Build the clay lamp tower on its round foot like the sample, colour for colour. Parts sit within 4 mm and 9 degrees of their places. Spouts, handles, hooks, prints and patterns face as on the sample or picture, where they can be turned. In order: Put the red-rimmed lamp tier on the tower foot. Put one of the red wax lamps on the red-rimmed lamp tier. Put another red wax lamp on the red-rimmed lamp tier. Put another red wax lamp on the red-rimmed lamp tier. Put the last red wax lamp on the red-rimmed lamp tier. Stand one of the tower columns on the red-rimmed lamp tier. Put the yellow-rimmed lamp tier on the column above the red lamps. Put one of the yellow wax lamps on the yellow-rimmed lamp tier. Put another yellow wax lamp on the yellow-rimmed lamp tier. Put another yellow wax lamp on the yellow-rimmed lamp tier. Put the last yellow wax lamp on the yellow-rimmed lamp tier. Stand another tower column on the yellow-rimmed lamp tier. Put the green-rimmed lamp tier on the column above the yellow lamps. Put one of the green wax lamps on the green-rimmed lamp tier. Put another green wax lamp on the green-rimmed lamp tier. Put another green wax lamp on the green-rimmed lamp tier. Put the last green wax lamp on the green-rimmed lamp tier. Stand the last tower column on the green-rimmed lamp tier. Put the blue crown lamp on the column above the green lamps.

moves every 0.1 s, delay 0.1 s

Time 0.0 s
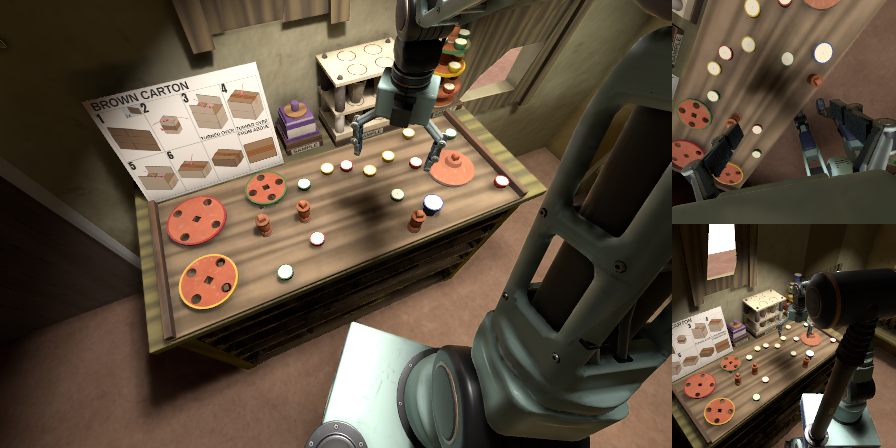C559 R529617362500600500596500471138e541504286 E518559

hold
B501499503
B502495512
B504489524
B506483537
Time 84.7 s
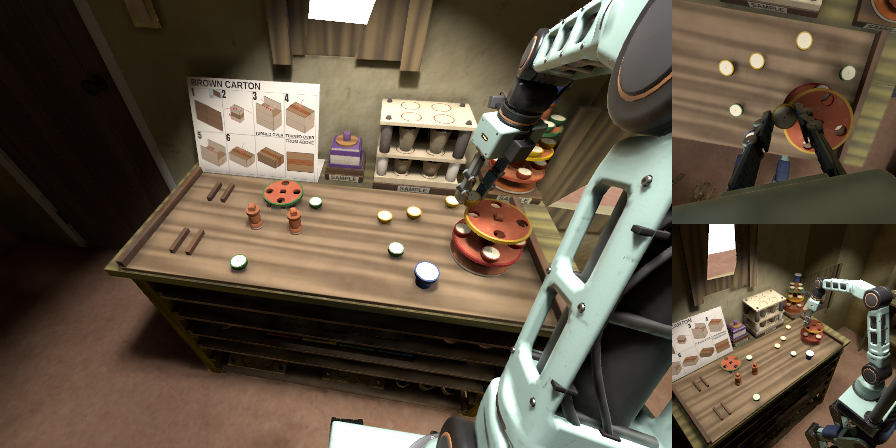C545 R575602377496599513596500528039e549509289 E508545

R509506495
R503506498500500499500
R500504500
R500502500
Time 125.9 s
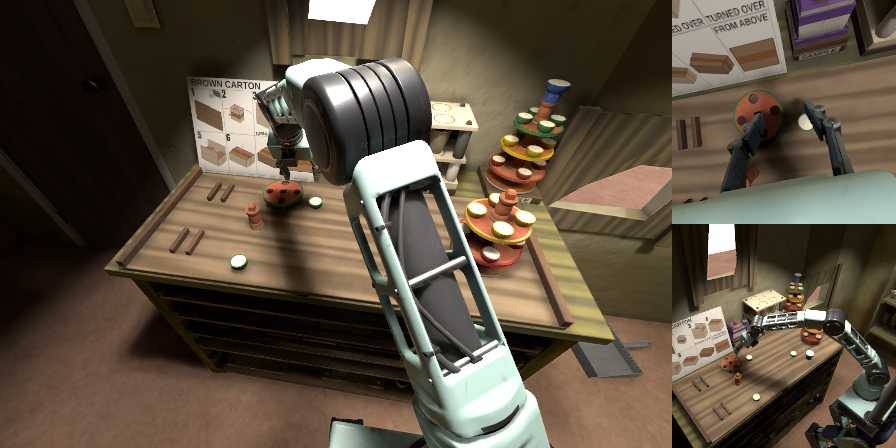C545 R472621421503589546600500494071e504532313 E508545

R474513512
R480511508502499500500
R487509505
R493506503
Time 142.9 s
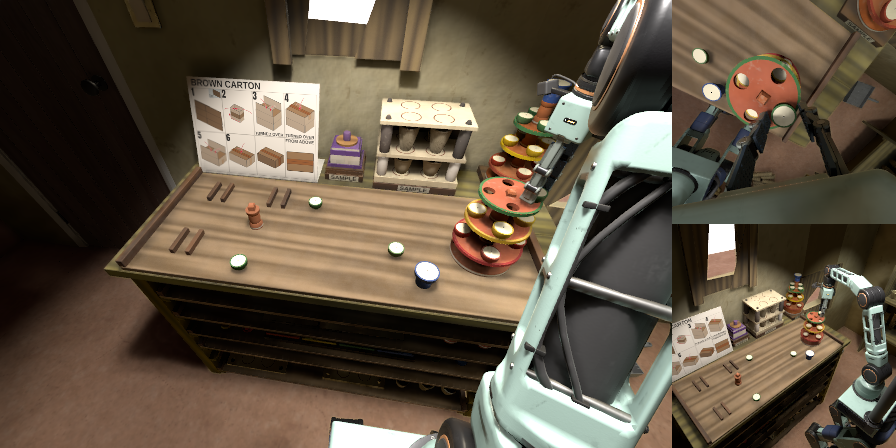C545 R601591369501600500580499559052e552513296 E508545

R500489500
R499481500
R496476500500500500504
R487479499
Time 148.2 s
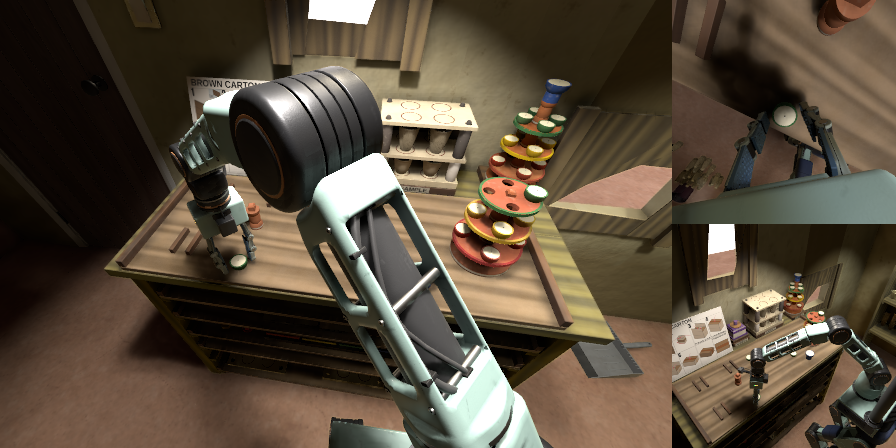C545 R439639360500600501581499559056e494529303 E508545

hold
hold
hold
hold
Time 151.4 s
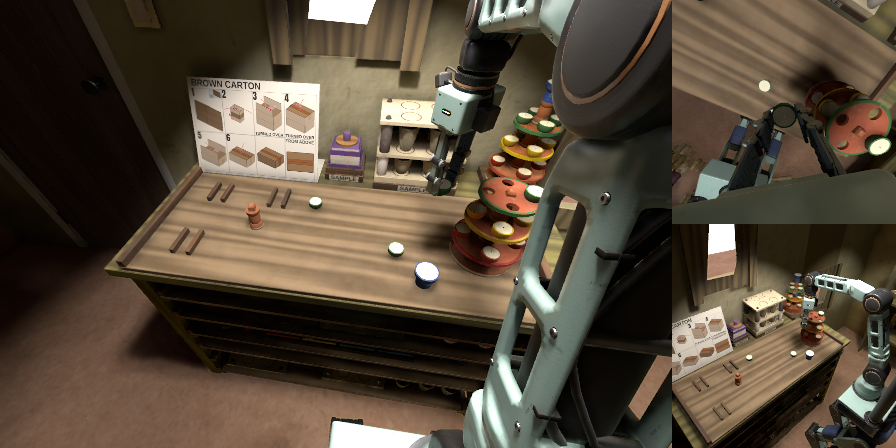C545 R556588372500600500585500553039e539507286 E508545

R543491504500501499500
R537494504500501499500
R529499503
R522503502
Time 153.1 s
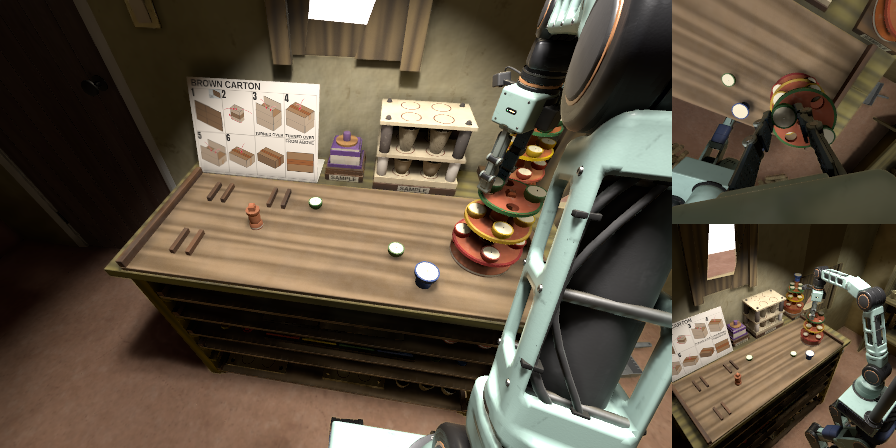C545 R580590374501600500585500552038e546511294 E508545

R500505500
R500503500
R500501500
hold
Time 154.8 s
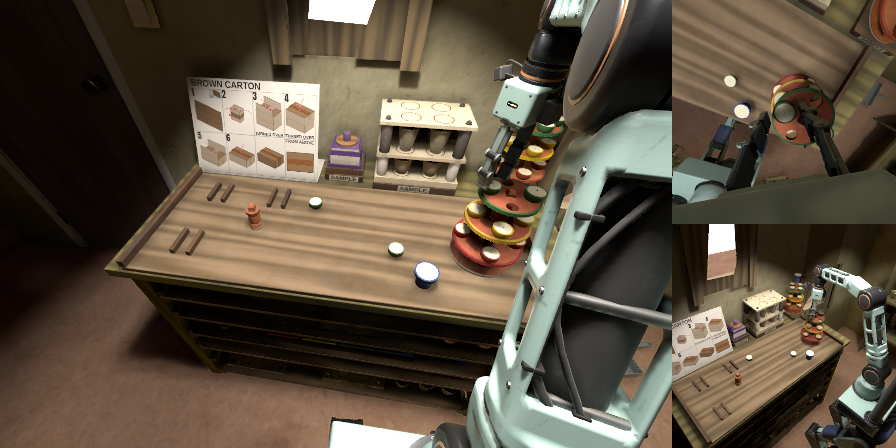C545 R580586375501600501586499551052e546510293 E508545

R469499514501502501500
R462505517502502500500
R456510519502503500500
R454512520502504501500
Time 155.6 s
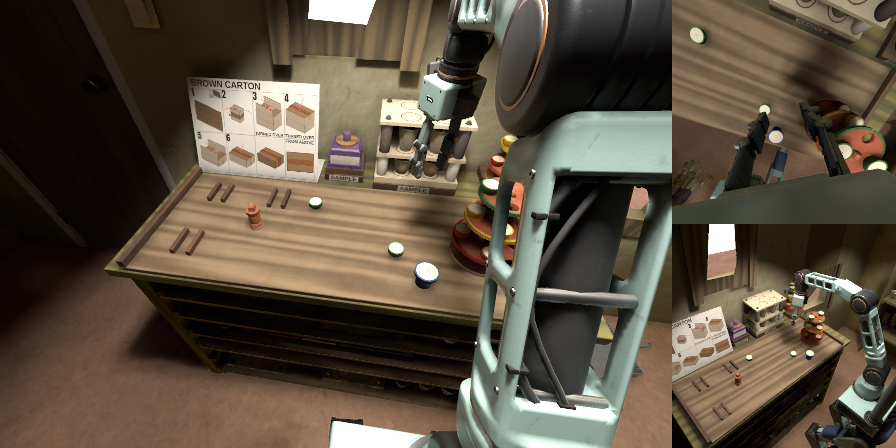C545 R547591388500600505590498544057e537513298 E508545

R456517519502503502500
R456518519502504501500
R455518520502504501500
R456519519502503501500e480514515
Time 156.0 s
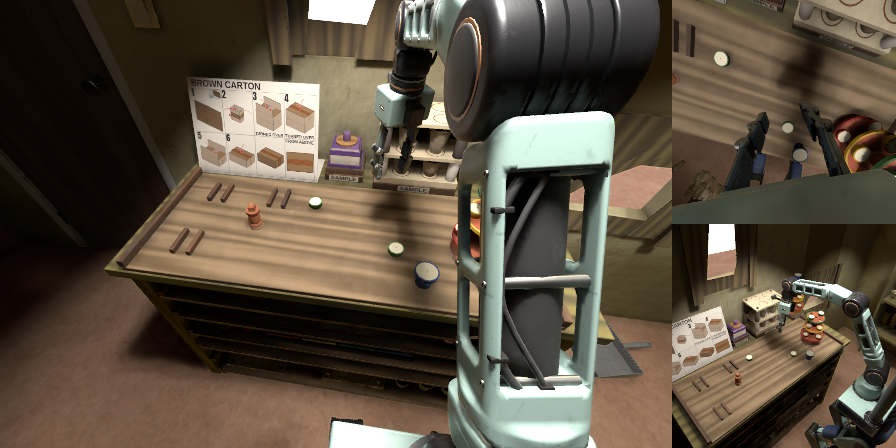C545 R528598397498600507592499539057e530517305 E508545

R457520519502503501500
R457521519502503501500
R457522519503503501500
R458522518503503501500
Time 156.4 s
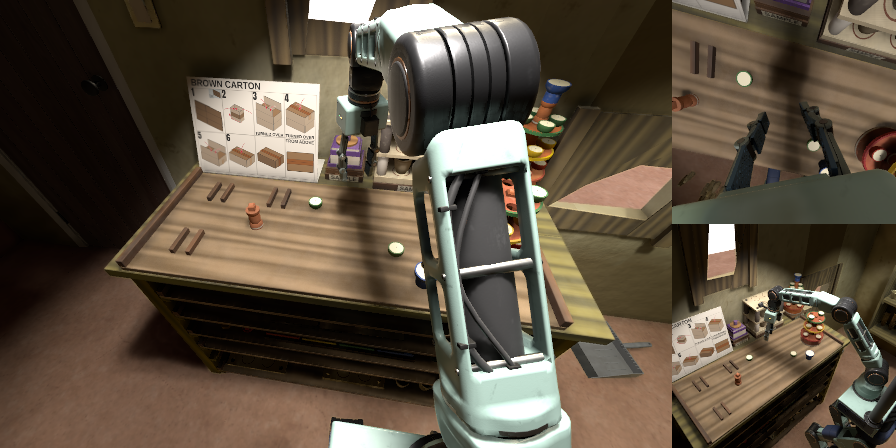C545 R509606405498600509594499535057e522524312 E508545

R460523517502503501500
R463525516502503501500
R468526514502503501500
R475524511502502501500
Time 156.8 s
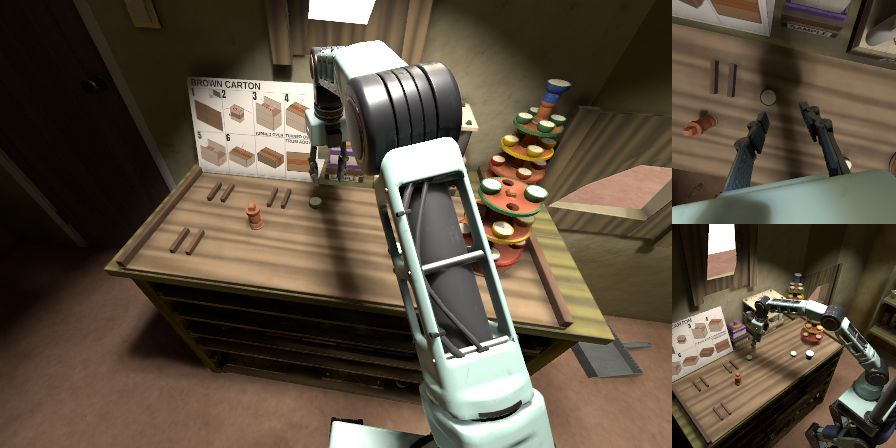C545 R491617412497599512595499530057e514534319 E508545

R485522507501501501500
R492519504501501501500
R497514501
R499509500
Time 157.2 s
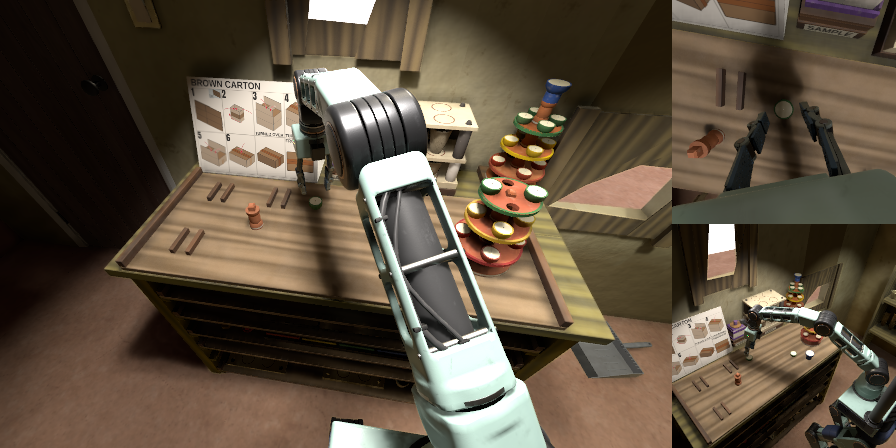C545 R483627416497599514596499528057e509541323 E508545

hold
hold
hold
R500503500
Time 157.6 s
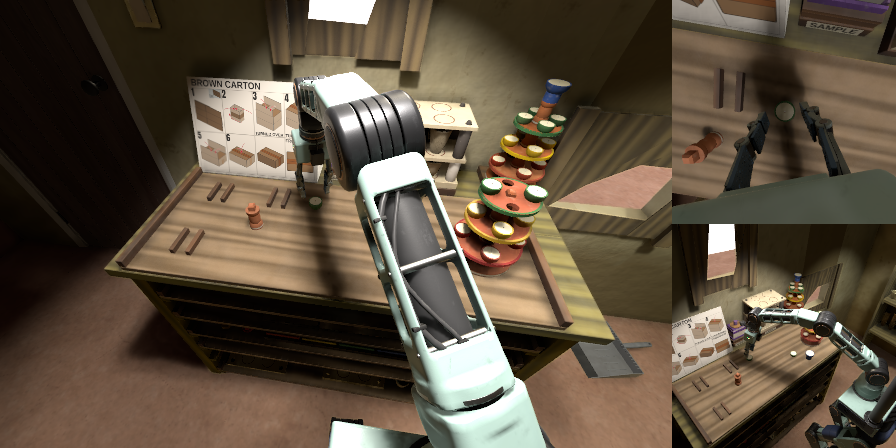C545 R483629416497599514596499528057e509541323 E508545

R500507500
R500512499
R500514499
R500513500
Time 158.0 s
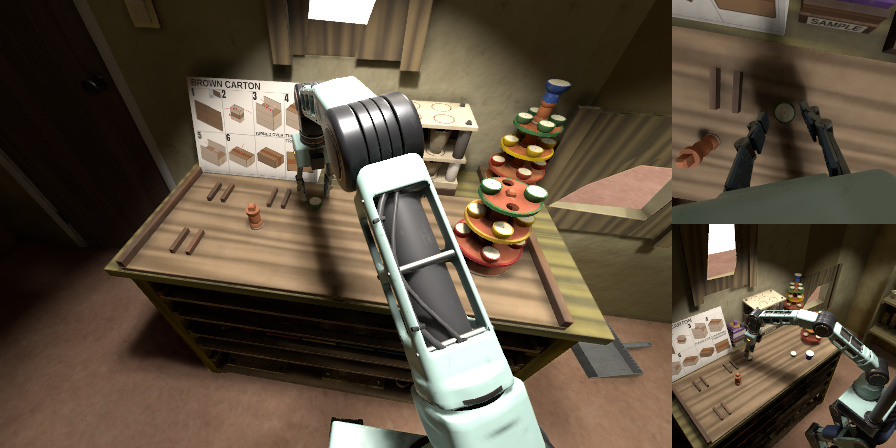C545 R483633415497599514596499528057e509542324 E508545

R500511500
R500509500
R500507500
hold
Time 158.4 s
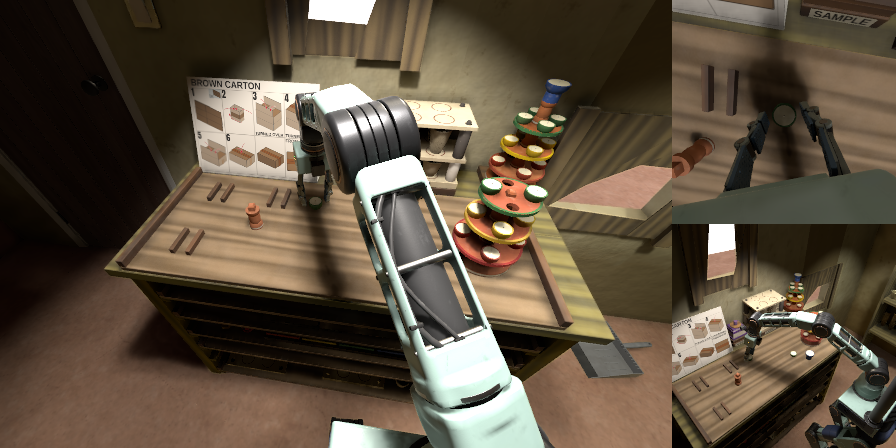C545 R483637416497599514596499528057e509543325 E508545

R500502500500500500472
hold
R500501500
hold
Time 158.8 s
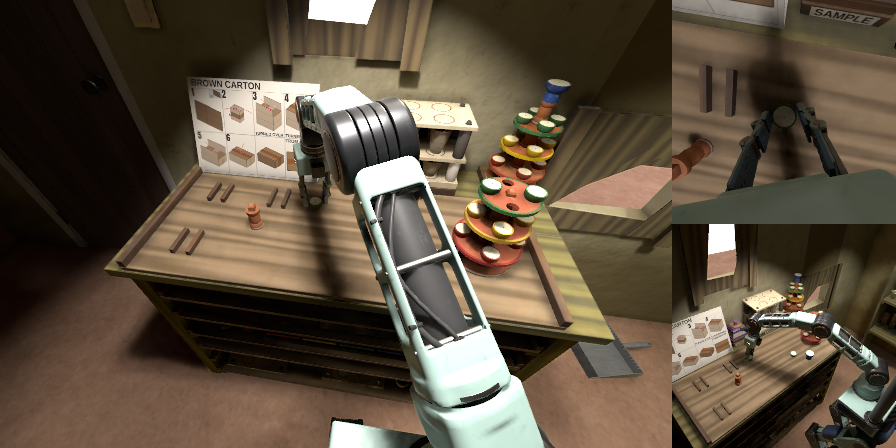C545 R483638416497599514596499528040e509543325 E508545

hold
R500496500
R501490499
R506483498500501500500
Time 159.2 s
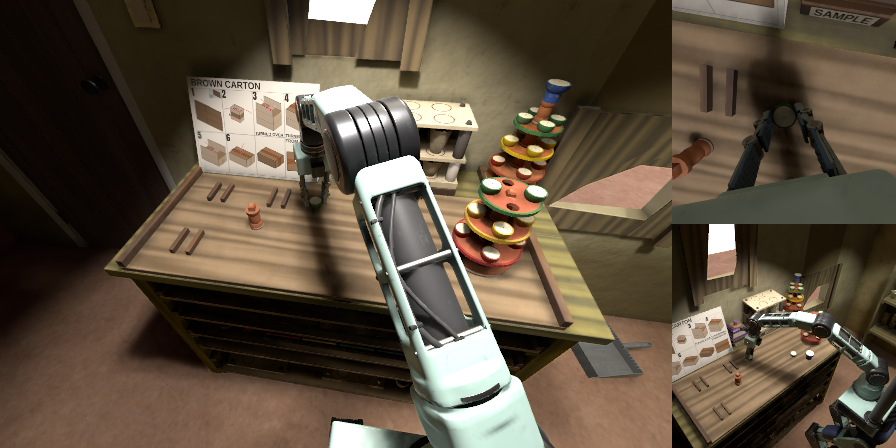C545 R483637415497599514596499528039e509543325 E508545

R513479496500503500500
R523475493500504500500
R532473490500505500500
R538471488499505500500
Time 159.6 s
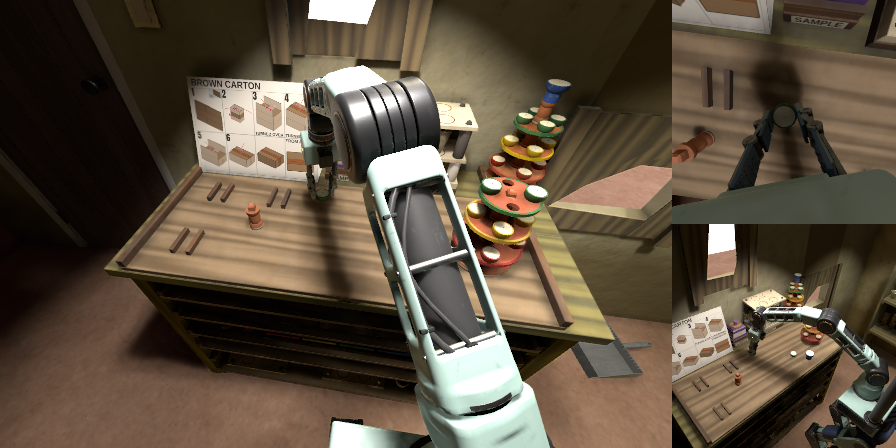C545 R490627413497599515597499523039e512537321 E508545

R540471487499505500500
R542472487499506500500
R542473487500506500500
R543473487500506499500e513482483
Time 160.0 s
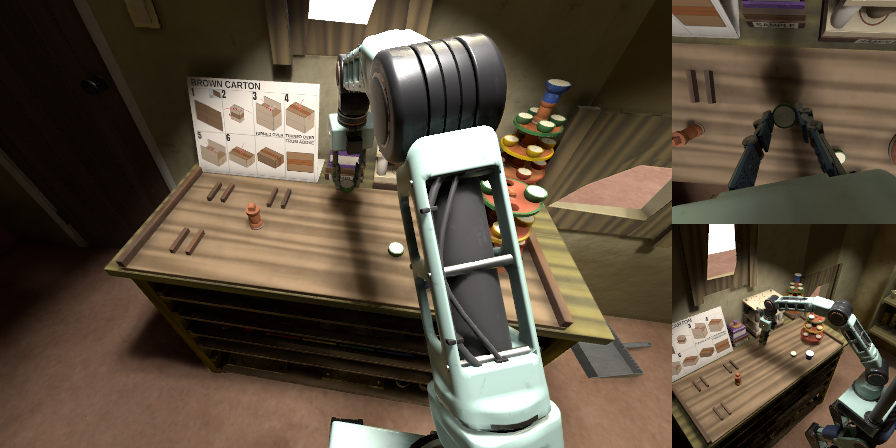C545 R508615408498599515599500515039e520526314 E508545

R542473487499506499500e511485484
R542474487499506500500
R543474487499506500500
R544475486499506500500
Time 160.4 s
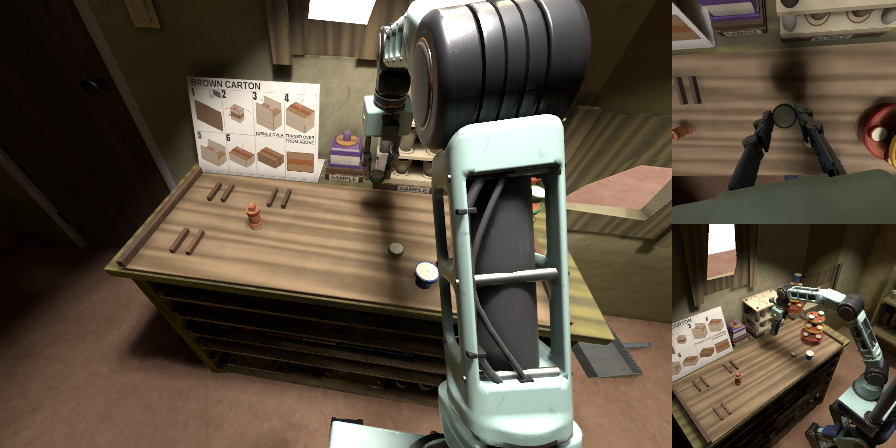C545 R527604402499599515600500506039e526519307 E508545

R543476487500506499500
R543477487500506499500
R544476486500506500500
R545477486500505500500
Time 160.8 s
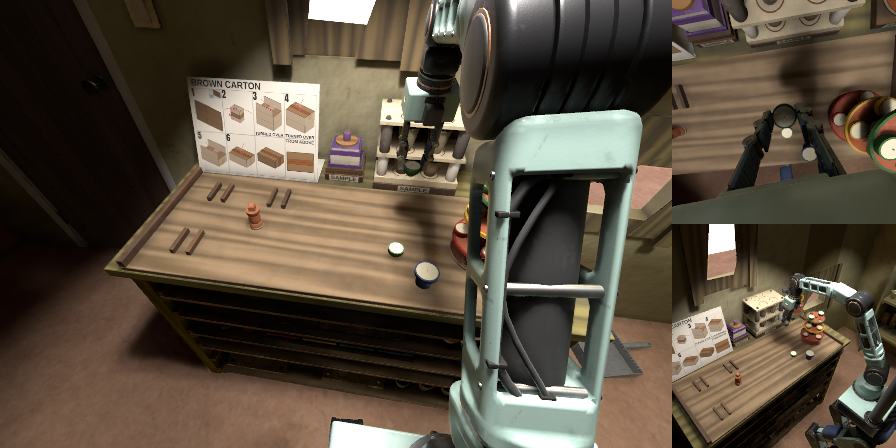C545 R546593396501599515600500497039e532514301 E508545

R545478486499505500500
R545479486499506499500
R545480486500506499500
R546481486500506500500
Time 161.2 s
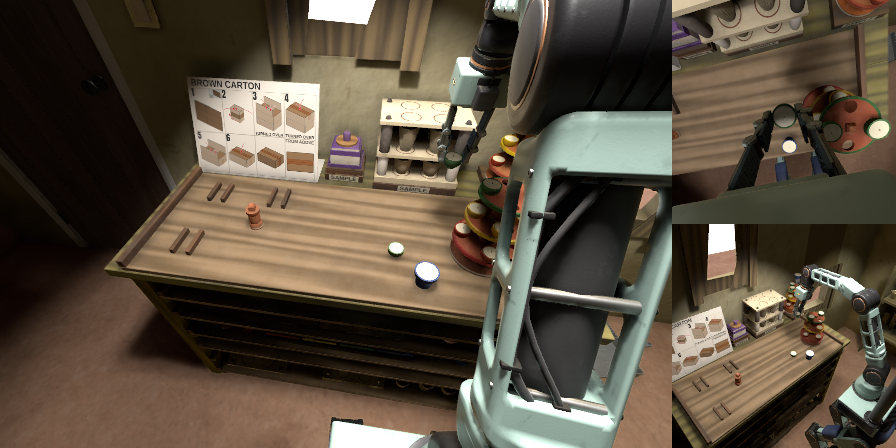C545 R565584390502599514599500489039e538512297 E508545

R546484486500506500500
R543490487500505500500
R538495488500505499500
R531503491500504499500
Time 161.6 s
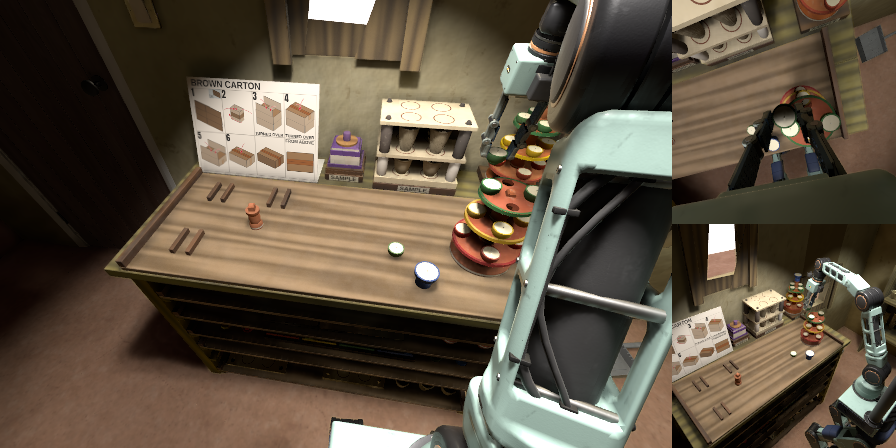C545 R584578385503599514598500481039e544511296 E508545

R523512493500503500500
R513518496500502500500
R506519498
R502514500
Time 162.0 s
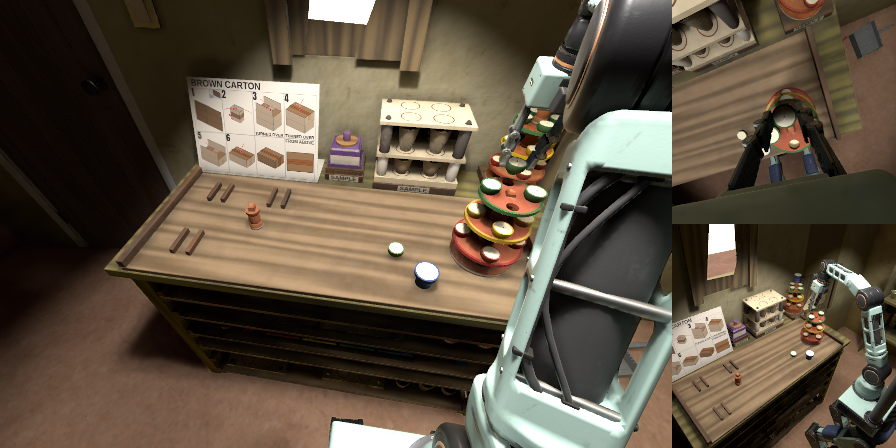C545 R593583382503599514597500477039e547512296 E508545

R500508500
R500504500
R500502500
hold
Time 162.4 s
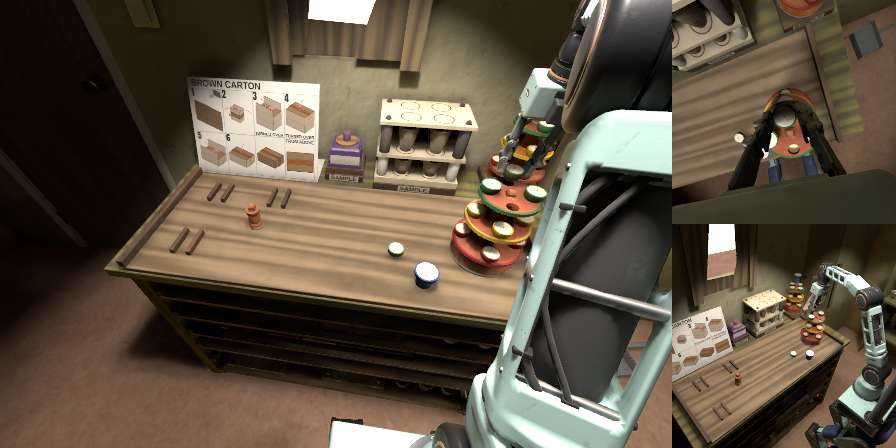C545 R593586382504599514597500477039e547512296 E508545

R500500500500501500500
hold
hold
R500502499
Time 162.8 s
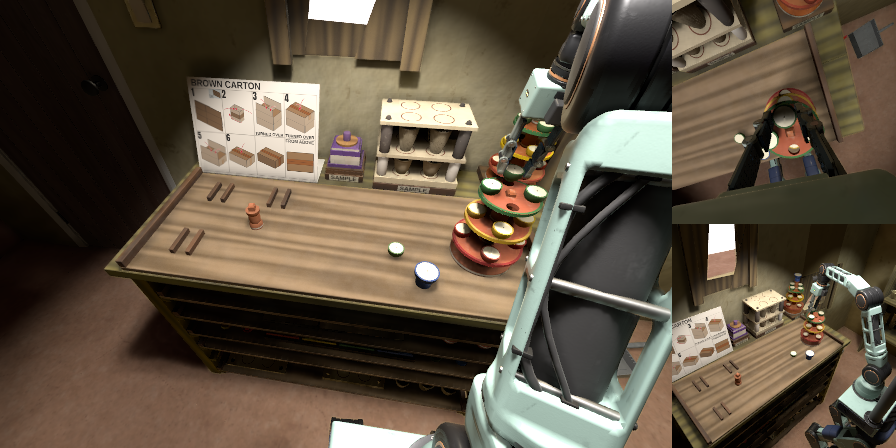C545 R593587382504599514597500476039e547512296 E508545

R500503498
R500505499
R500506500
R500506500
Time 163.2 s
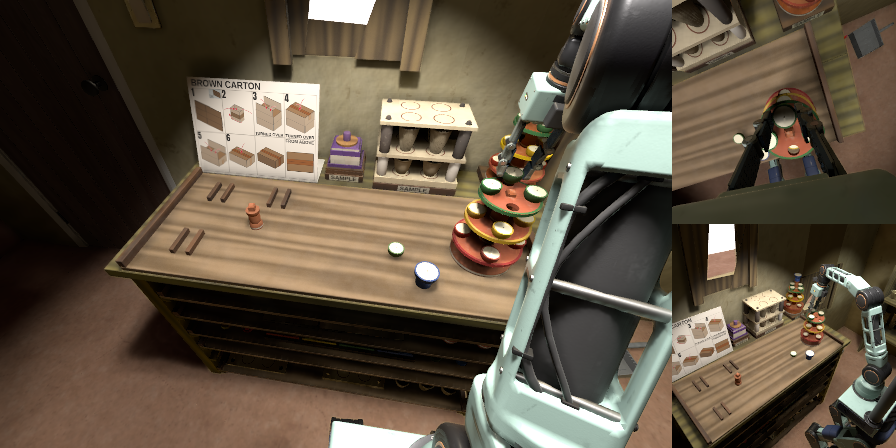C545 R593588382504599514597500476039e547512296 E508545

R500505500
R500503500
R500502500
hold
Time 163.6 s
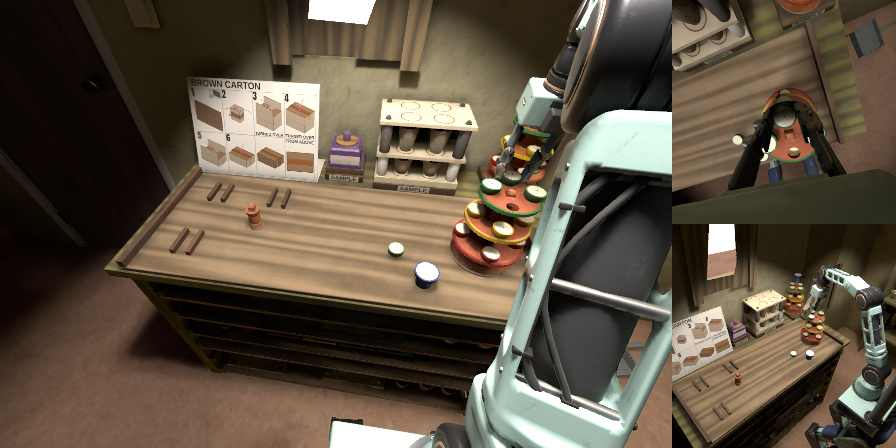C545 R593590382504599514597500476039e547512296 E508545

hold
hold
R500500500500500500512
hold
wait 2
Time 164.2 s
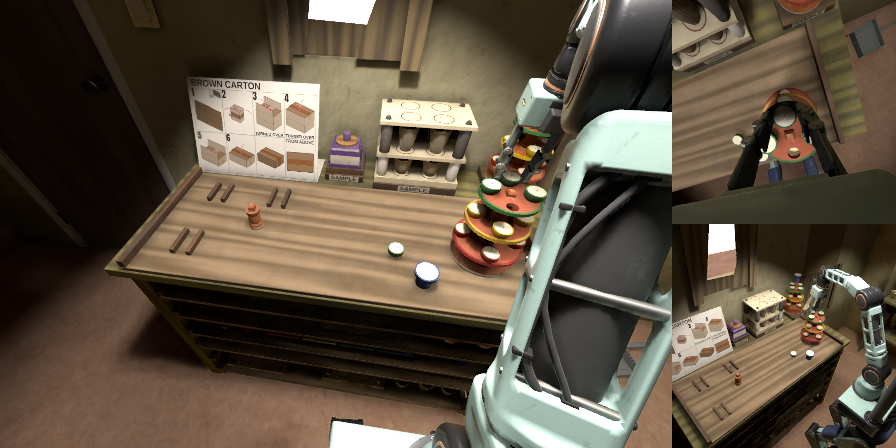C545 R593590382504599514597500476047e547512296 E508545

hold
hold
R500495500
R500489500
R499483499
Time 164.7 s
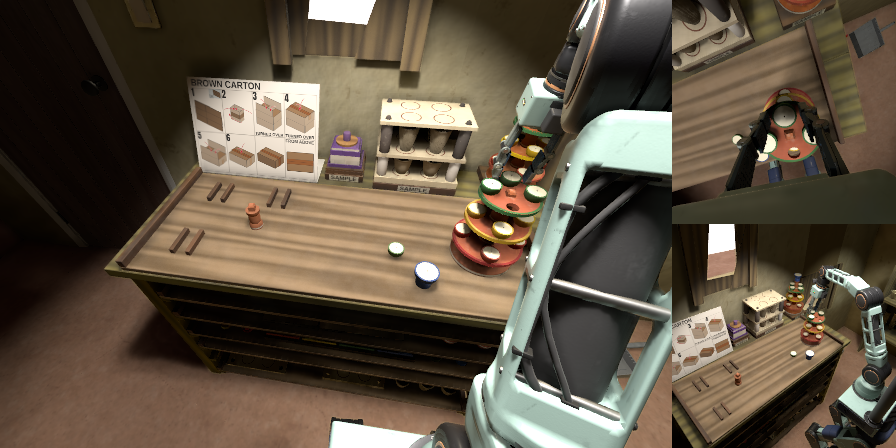C545 R593590382504599514597500476051e547512296 E508545

R495481499499500500505
R484484498
R472489496498500500500
R460493493
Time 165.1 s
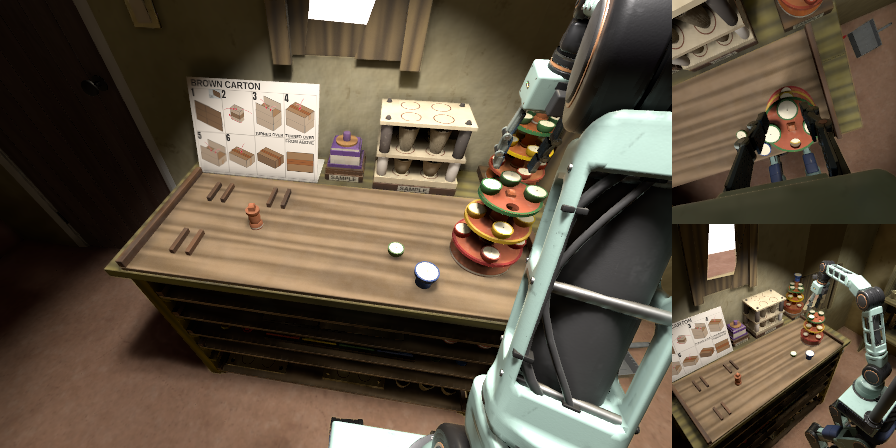C545 R590582381504599513597499476056e546511295 E508545

R452498493498500501500
R447502492497500501500
R447507492497500501500
R447512491497499501500
